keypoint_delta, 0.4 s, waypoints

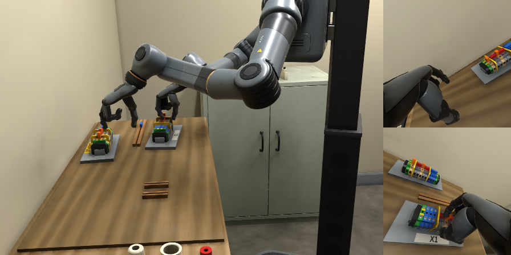R -108 445 1430, 0 100 0, -90 0 44, 13, tips 17 25 123, 25 67 124, 6 44 75, -13 40 67. L -235 372 1132, -1 100 0, 99 1 15, 46, tips 16 -3 123, 27 -89 125, 6 -44 74, -13 -40 66. Base. Camera 546, -1 33 94, 100 5 0

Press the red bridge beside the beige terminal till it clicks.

R497488503517499494493501506t500493500i501514501m500500500r500500500 L498501499504499503495499501t500500500i500500500m500500500r500500500 B500500501
